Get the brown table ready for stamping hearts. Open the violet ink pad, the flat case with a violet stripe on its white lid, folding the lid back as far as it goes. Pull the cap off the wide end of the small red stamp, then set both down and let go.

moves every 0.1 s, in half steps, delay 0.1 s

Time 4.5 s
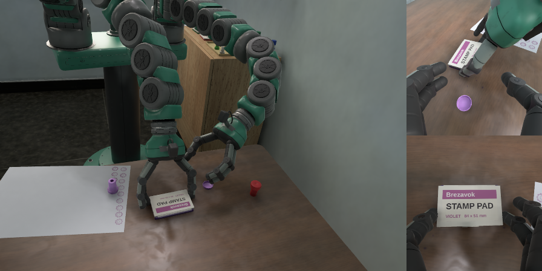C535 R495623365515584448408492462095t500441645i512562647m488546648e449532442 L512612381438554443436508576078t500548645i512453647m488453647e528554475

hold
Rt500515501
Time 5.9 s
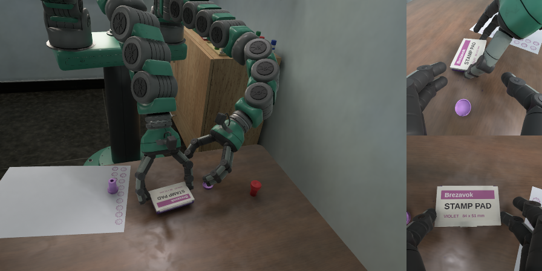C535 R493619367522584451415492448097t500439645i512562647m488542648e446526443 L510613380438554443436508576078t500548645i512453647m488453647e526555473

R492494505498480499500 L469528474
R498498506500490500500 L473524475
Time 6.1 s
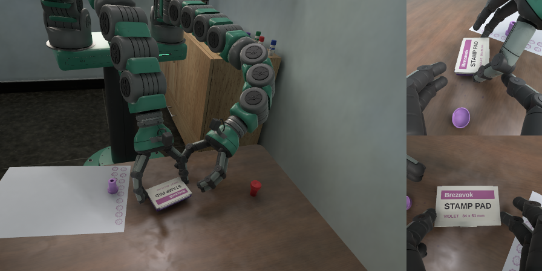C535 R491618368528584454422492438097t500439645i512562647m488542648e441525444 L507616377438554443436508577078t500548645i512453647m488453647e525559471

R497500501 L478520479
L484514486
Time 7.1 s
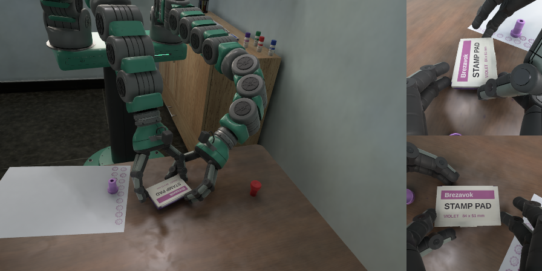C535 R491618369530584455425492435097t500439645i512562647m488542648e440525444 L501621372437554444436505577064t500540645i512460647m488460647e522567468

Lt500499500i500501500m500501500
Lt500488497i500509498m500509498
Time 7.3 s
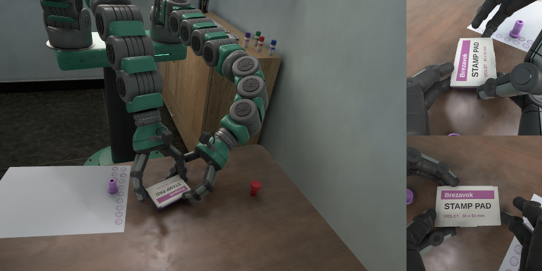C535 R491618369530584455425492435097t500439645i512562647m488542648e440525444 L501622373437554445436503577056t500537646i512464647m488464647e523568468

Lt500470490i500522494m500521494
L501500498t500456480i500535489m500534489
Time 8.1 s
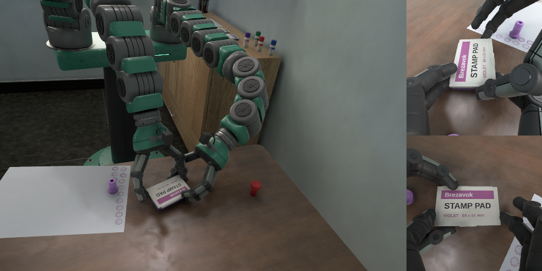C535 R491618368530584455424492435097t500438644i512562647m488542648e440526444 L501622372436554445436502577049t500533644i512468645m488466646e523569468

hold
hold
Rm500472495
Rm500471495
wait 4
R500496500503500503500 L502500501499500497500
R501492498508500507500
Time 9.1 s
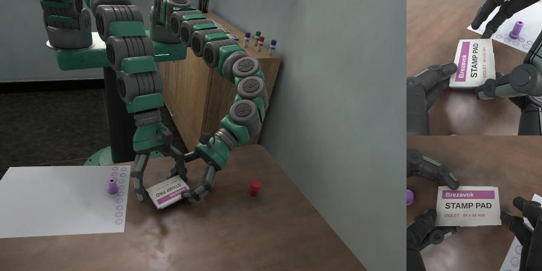C535 R491618369530584455424492435096t500440645i512562647m488543648e440526444 L501622372436553445436502577049t500533644i512468646m488466646e523569468

R503490497513498511500 L502502501498500495500
R501490496516498514500 L500504500496500494500
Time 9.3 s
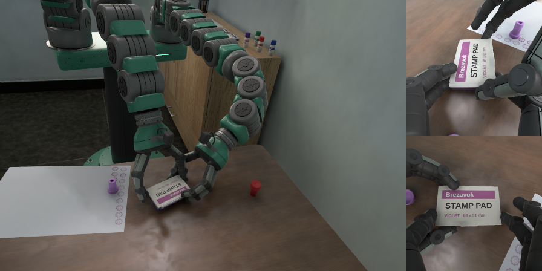C535 R491618369529585456424492435096t500440645i512562647m488543648e440525442 L501622372437553444436503576049t500533644i512468646m488466646e523568468

R504486495518500515500 L502504501496500494500
R502488494518500515500 L499508502496500494500
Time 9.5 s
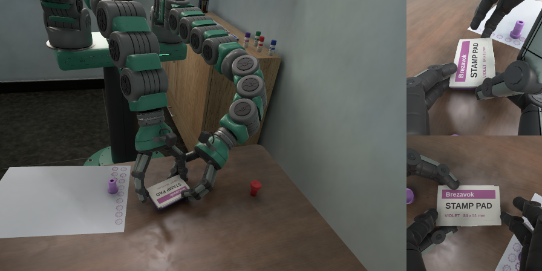C535 R492617368524589462425492434096t500440645i512562647m488544648e440525439 L501621372437553443436506576049t500533644i512468646m488466646e522566468

R504486495515500512500
R499494496512500509500 L500508500498500495500
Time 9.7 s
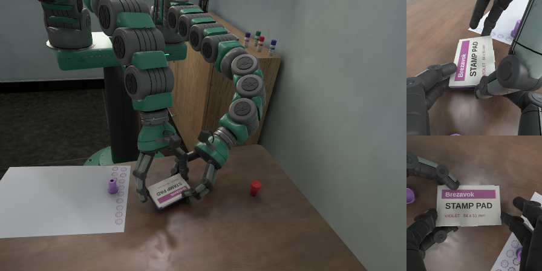C535 R492616368519593468425493434095t500440645i512562647m488544648e441527435 L501622372438553442435508576049t500533644i512468646m488466646e521565469

R499500497506500507500 L502510501
R499502497 L502510501
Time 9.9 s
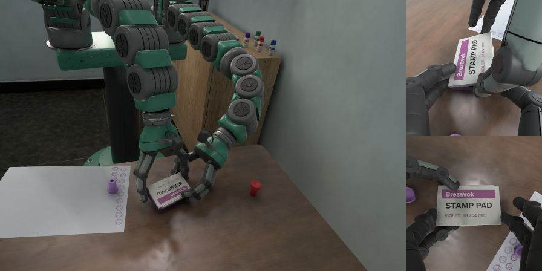C535 R492616368516595472425493434096t500440645i512562647m488544648e441529432 L501622372439553441435510576049t500533644i512468646m488466646e521565469

hold
hold
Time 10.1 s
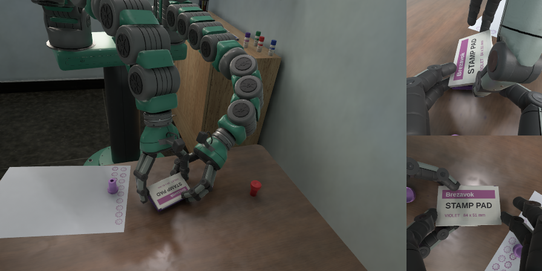C535 R492616367515595473426493434096t500440645i512562647m488544648e441530431 L501623372439553441436511576050t500533644i512467646m488466646e520565469

L501504503
hold
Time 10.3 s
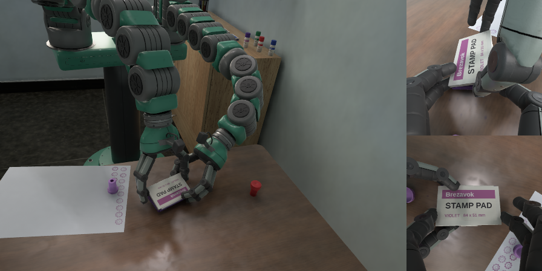C535 R492616367515595473426493434096t500440645i512562647m488544648e441530431 L501623372439553441436511576049t500533644i512467646m488466646e520565469

Lt500459482i500533489m500536487
Lt500479494i500517496m500518496
R497502501 L502506501t500501500i500500501m500500501
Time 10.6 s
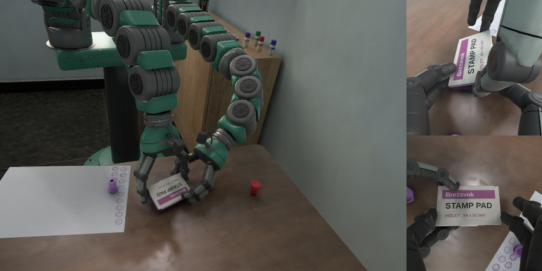C535 R492616367515595473426493434096t500440645i512562647m488544648e441530431 L501623372439553441436511576050t500533644i512467646m488466646e520565469

Li500499500m500499500
Lt500501500i500498500m500498500
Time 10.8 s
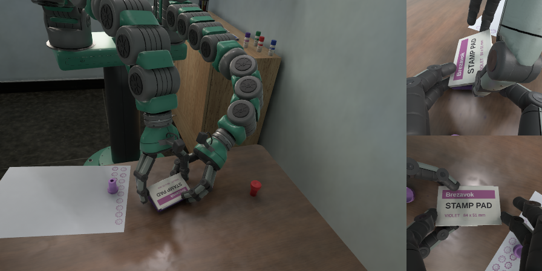C535 R492616367515595473426493434096t500440645i512562647m488544648e441530431 L501623372439553441436511576051t500534644i512467646m488465647e520565469

Lt500500499i500497500m500498499
Lt500501500i500496500m500497500
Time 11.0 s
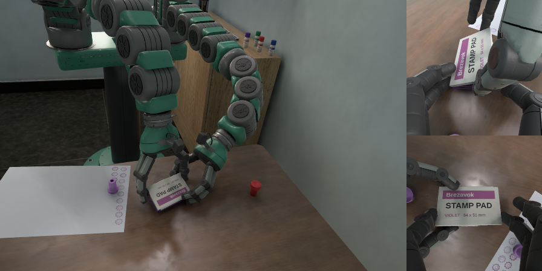C535 R492616367515595473426493434095t500440645i512562647m488544648e441530431 L501623372439554441436511576055t500537645i512466646m488464647e520565469

Lt500508500i500490500m500492499
Lt500514501i500484500m500489500
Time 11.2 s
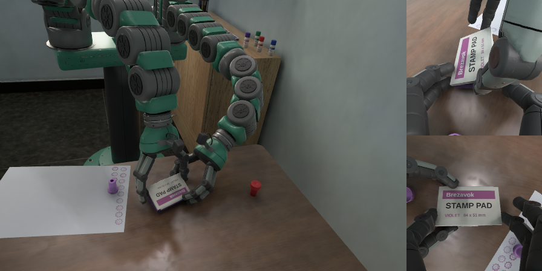C535 R492617367515595473426493434095t500440645i512562647m488544648e441530431 L502623372440554441436511576058t500538644i512464646m488463647e520565469

R502502501502500501500 L503496503t500512501i500488500m500491500
R503502499504500501500 L507490509t500506501i500495500
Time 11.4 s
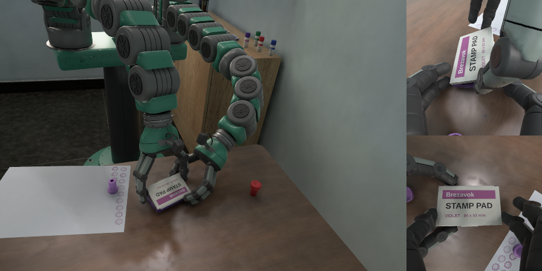C535 R492617368515595473426493434095t500441645i512562647m488544648e441530431 L502624372440554441436511576070t500544645i512457646m488457647e521565469

R506502500509498505500 L517478519t500501500
R508504501512498509500 L528466527t500499500
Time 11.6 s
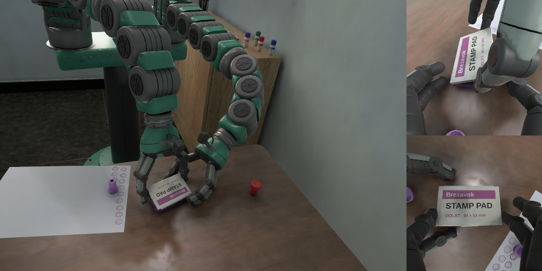C535 R492617367514595474426493434095t500441645i512562647m488544648e442531430 L502623373440554441436510576082t500550646i512451646m488453647e521564469

R511502498511500510500 L536458530
R507504498511502510500 L531466531e518470520
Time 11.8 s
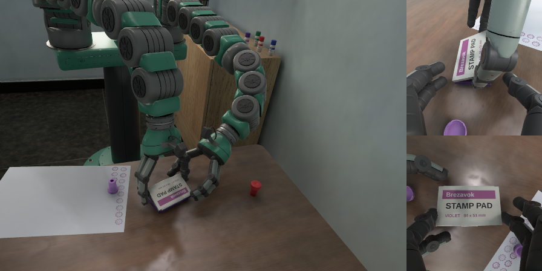C535 R493617368513596477426494433095t500441645i512562647m488544648e443534428 L504621375440554441436511576081t500550646i512451646m488452647e522559471

R505504498510502508500 L523474523e513480516
R503504499507500505500 L515480516500502500500
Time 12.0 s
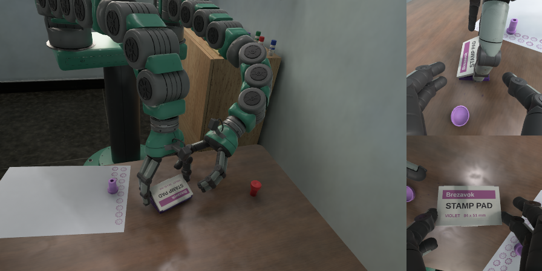C535 R493617368508598482426494433095t500441645i512562647m488544648e445540426 L508616379440554441435511576081t500549645i512451646m488452647e524555473

R503502499503500503500 L510488508
R499502502
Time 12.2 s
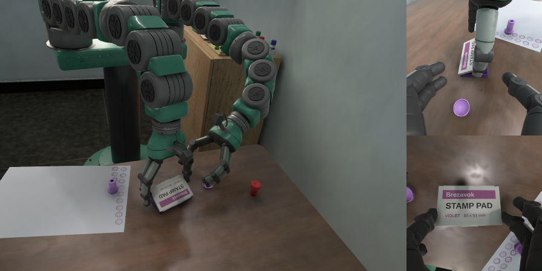C535 R494618367506599484426494433095t500441645i512562647m488544648e447544425 L510614381440554441436511576081t500549645i512451646m488452647e525553474

hold
hold
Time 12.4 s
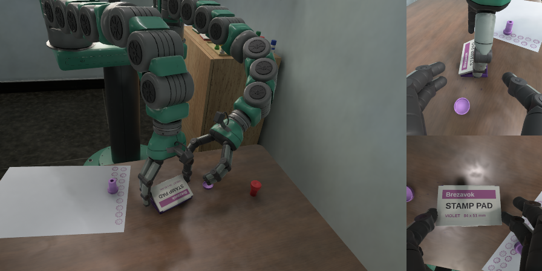C535 R494618368505599485426494433095t500441645i512562647m488544648e448545425 L510613381439554441436511576081t500549645i512451646m488452647e526553475

Rt500519501i500504500m500475497 L500500500
Rt500490500m500517500
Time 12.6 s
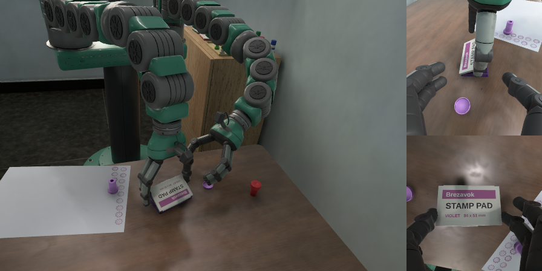C535 R494618368505599485426494433095t500441645i512562647m488544648e447545425 L511613381439554441436511576081t500549645i512451646m488452647e526553475

Rm500522498
Rt500490499m500528495
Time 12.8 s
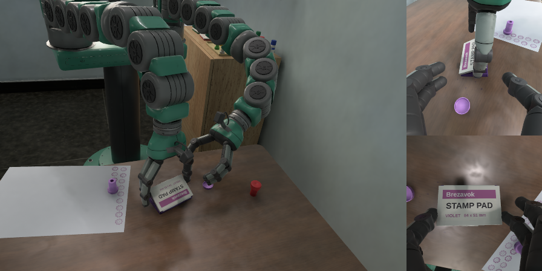C535 R494618368505599485426494433102t500438646i512566647m488549649e448545425 L511613381439554441436511576081t500549645i512451646m488452647e526553475

Rt500490498m500520496
Rt500498500m500506499
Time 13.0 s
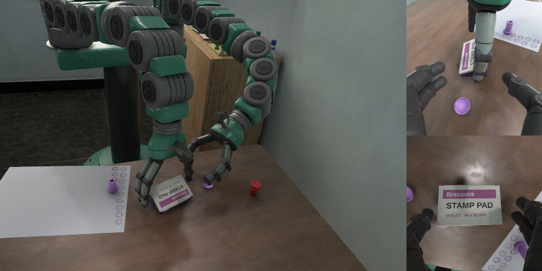C535 R494618368505599485426494433115t500432645i512566647m488563647e448545425 L511613381439554441436511576081t500549645i512451646m488452647e526553475

Rt500502501m500497501
Rt500505501
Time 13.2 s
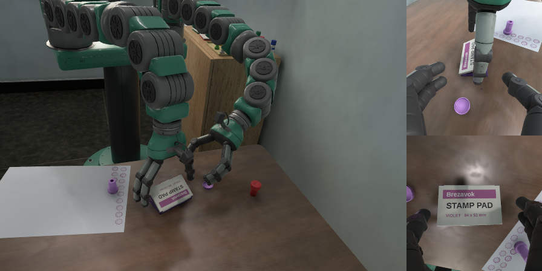C535 R494618368505599485426494433123t500428645i512566647m488571646e448545425 L511613381439554441436511576081t500549645i512451646m488452647e526553475

Rm500496501
hold
Rt500501500
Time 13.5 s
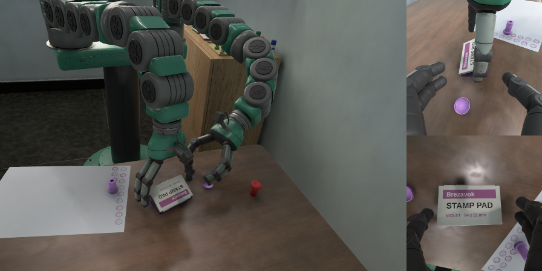C535 R494618368505599485426494433117t500433645i512566647m488567647e448545425 L511613381439554441436511576081t500549645i512451646m488452647e526553475

Rm500499500
hold
R500498500t500502500i500498500m500498500 L500498500502498501500
R500486500t500507500i500492500m500493500 L504484499506494500500
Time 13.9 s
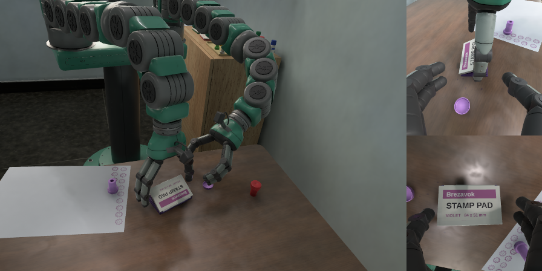C535 R494618368505599485426494433116t500433645i512566647m488566647e448545425 L511613381439554441436511576081t500549645i512451646m488452647e526553475

R500474500498498499500t500511500i500489500m500488500 L511468500511488498500
R497466501492488497500t500510500i500489500m500489500e474462507 L522462497518478496500
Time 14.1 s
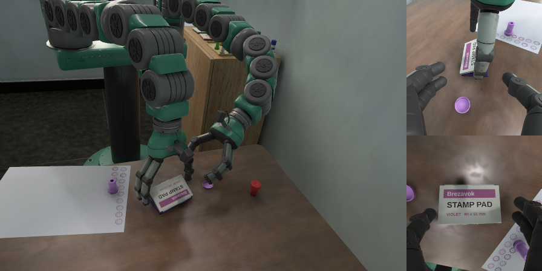C535 R494616368505599485426494433107t500438646i512562647m488562647e448544425 L511611381441555441434509574081t500549645i512451646m488452647e526551475

R493464502486476493500t500507500i500489500m500489500 L529466498525472494500
R490464505484470492500t500505500i500489500m500490500 L534464495527468495500
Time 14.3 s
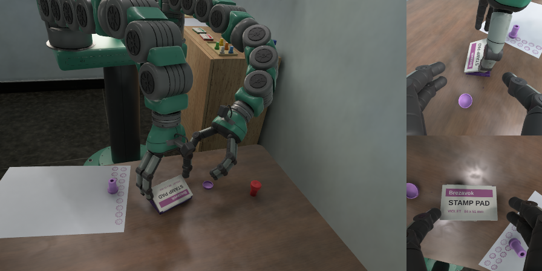C535 R493613368508598482430492429093t500444646i512555647m488554647e446541425 L514608381447560441428504569081t500549645i512451646m488452647e525545475

R487470506482468491500t500505500i500496500m500495500 L539470497527466495500
R485476507477466492500t500506500i500496500m500495500 L537474497526462493500
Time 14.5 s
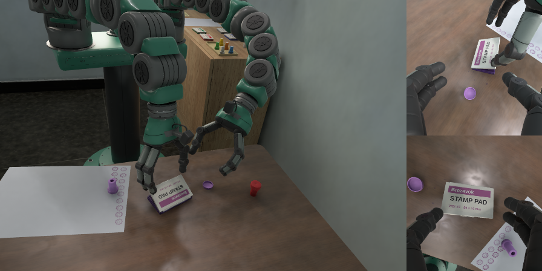C535 R493609368513596477438489422085t500447646i512548647m488548647e441534428 L518604380454567441420499561081t500549645i512451646m488452647e524538475

R480482508476464491500t500500501 L542476496524460492500
R480484508475464493500t500497500i500499500m500499500 L538478495524460492500
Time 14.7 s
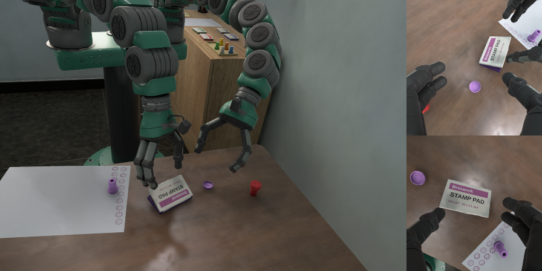C535 R491607369518594471448484416080t500450646i512548647m488547647e436529432 L522602380464573442413496549081t500549645i512451646m488452647e523532475

R481494506477468494500t500502500i500498500m500499500e457488542 L541486494522460493500e472482490
R485506507481472495500t500505500e473494539 L536490494515464493500e472490490
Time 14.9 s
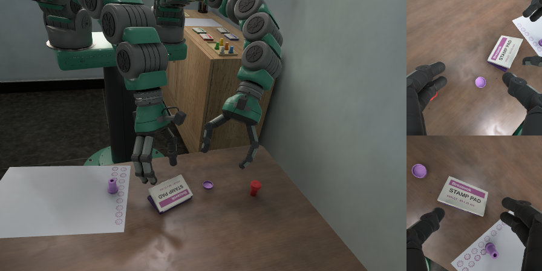C535 R489606369524591465458477412082t500448646i512547647m488546647e431526436 L527600380474579444407495536081t500549645i512451646m488452647e521528475

R487512506482474498500t500512500i500492500m500492500e488492538 L533494497513468494500
R487518506482476498500t500527496i500480497m500479497e509486544 L533492497513468494500
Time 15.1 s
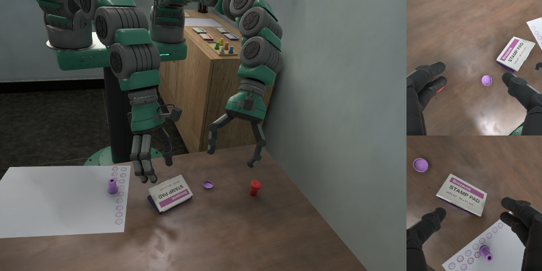C535 R488606370529588462466472410077t500452646i512546647m488545647e428525440 L531599379482582446403495524081t500549645i512451646m488452647e518527473

R486514503480478497500t500501500i500501500m500501500e523482547 L534492495513468494500
R486518497477478498500t500493500i500506500e524492539 L540496495511470493500
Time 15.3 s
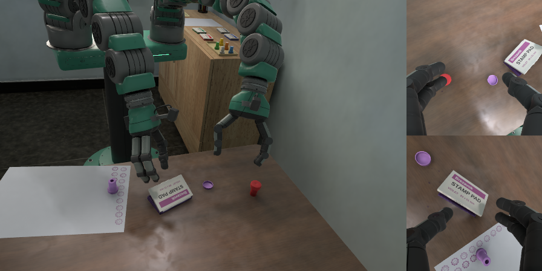C535 R487608370533585459474466410051t500466645i512535646m488534646e428524444 L534598379490585448401496513081t500549645i512451646m488452647e516527472

R493524495475476499500e522508527 L547500494509472493500e496526482
R498530493477478500500e519518518 L552502491507472494500e509532482
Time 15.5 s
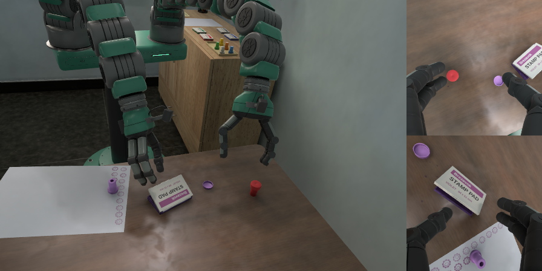C535 R485610370537581455481459411068t500457646i512542647m488542647e431523448 L539598378497587451400498503081t500549645i512451646m488452647e514529470

R501526492483488500500e516514504 L542514496506482496500e514536486
R504524495e513510494 L524518498
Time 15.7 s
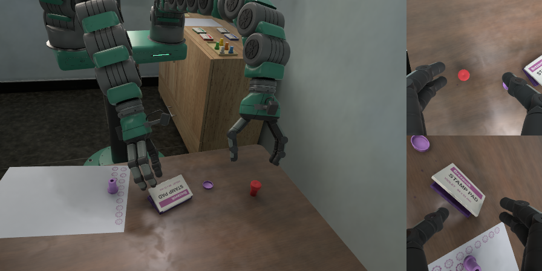C535 R485612369540578452486453413073t500454646i512544647m488544647e432525450 L543598378502588452400499495081t500549645i512451646m488452647e515532468

R506510496e509504493 L511510498
R503506499e504500495
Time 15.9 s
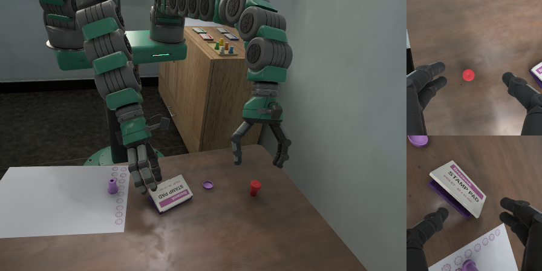C535 R485615368541576450487451414074t500454646i512544647m488545647e433526450 L546600378504588454400500492081t500549645i512451646m488452647e516536467

Re503500499 L500502500
hold
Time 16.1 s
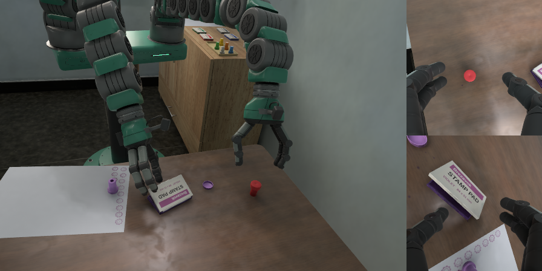C535 R486615368541576450487451414074t500454646i512544647m488545647e434526449 L546600378504588453400500492081t500549645i512451646m488452647e517537467

hold
L500500500
R504498495 Lt500495500i500506500m500505500
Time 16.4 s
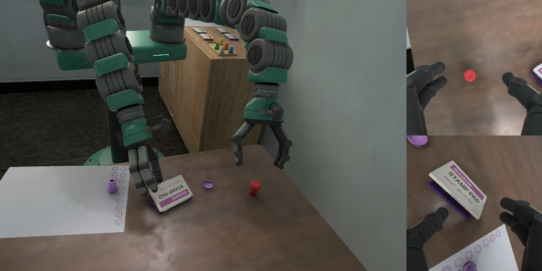C535 R486615368541577450487451414074t500454646i512544647m488545647e434526449 L546600378504588453400500492081t500549645i512451646m488452647e517536468

R512498485 L500502500t500489500i500511500m500511500
R516500480 L503508499500498500500t500489500i500512500m500512500
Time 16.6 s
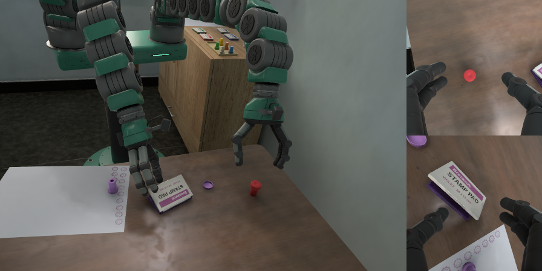C535 R486615367541577450487451414074t500454646i512544647m488545647e434526449 L546601378504588453400500492076t500547645i512454646m488454647e517536468

R515504482 L503512499t500491500i500505500m500505500
R511500487 L504514499502498501500t500496500i500505500m500505500
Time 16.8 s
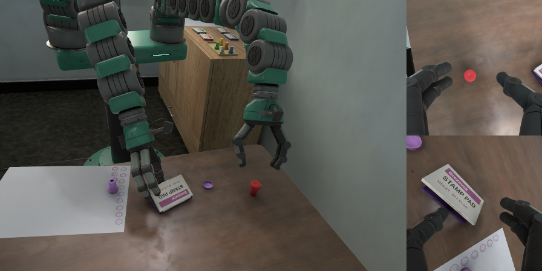C535 R488616365541577451487451414074t500454646i512544647m488545647e435525446 L547601378504588453400500492061t500540646i512462647m488462647e517537467

R507496494 L504514501t500497500
R503490497 L504518501502498501500t500488498i500511499m500511499
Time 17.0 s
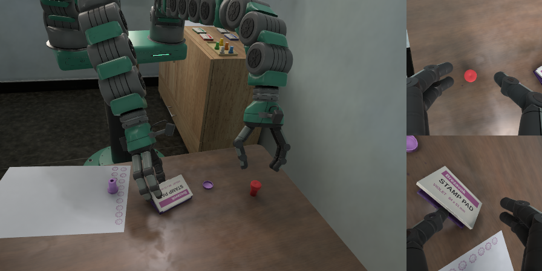C535 R488616364541577450487451414074t500454646i512544647m488545647e436525443 L547602378504589454400500491058t500537646i512462647m488462647e517538467

R507484494 L502516501502498501500t500497500i500502500m500502500
R511478487 L502516501t500502500i500499500m500499500
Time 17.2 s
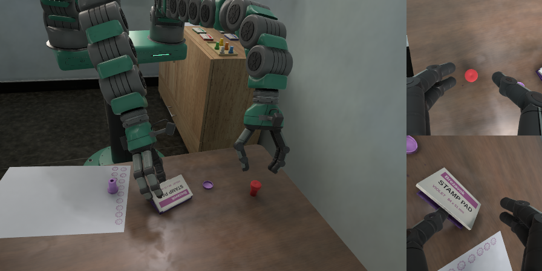C535 R489614364541577450487451414074t500454646i512544647m488545647e436524443 L547605378504589455400500490047t500532645i512468646m488468646e517540467

R515470482 L502514501502498501500
R519470477500498500500 L500514500
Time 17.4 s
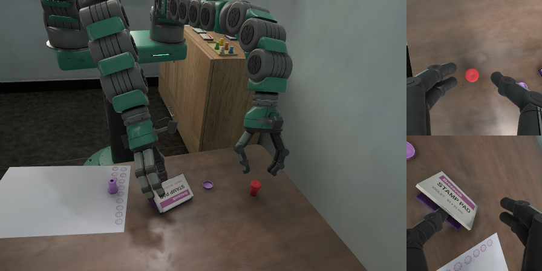C535 R490612362541577450487451414074t500454646i512544647m488545647e437522442 L548606378504589455401500490050t500534645i512466646m488467647e518542467

R522474474 L503516499502498501500
R526484469 L501514498
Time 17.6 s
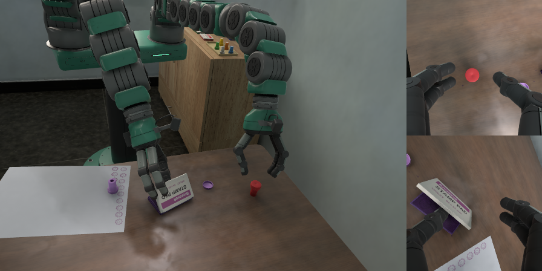C535 R492609360541577450488451414074t500454646i512544647m488545647e437520440 L548607378505589456401500489053t500536645i512465646m488466647e518544466

R527492467 L502514501503498499500
R528496463 L500512500
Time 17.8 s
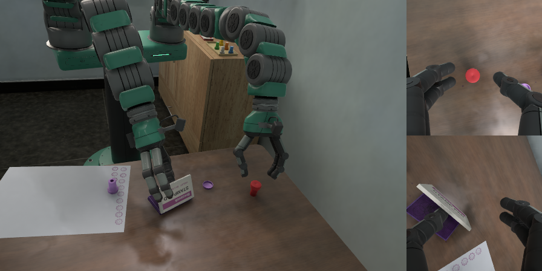C535 R495607357541577451488451413074t500454646i512544647m488545647e438520437 L548609378505590456401500489054t500536645i512465646m488465647e518546466

R530500464 L500508500
R527514467 L500504500
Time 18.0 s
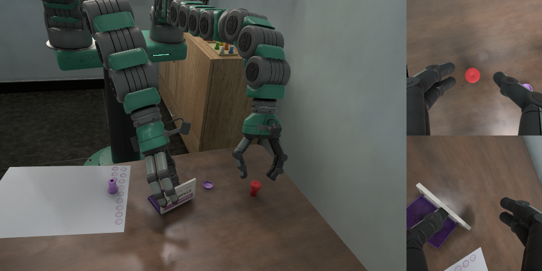C535 R497606354541577451488451414074t500454646i512544647m488545647e438522434 L548610378505590457401500488054t500536645i512465646m488465647e518548465

R527516467 L500500500
R524524470
